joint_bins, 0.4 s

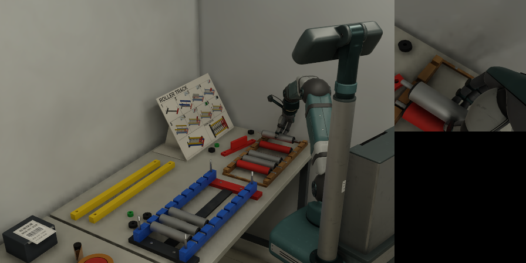R joints 38 45 71 43 43, 609 -386 71, 15 40 -90, 26 -90 -35, 25, tips 15 27 124, 24 67 125, 6 67 125. Torso joints 499. Base. Camera -640 1079 955, 71 -57 -41, -63 -77 -2

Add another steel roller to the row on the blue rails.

111 82 193 113 161 29 128 128 128 128 128 128 128 128 128 128 128 128 128
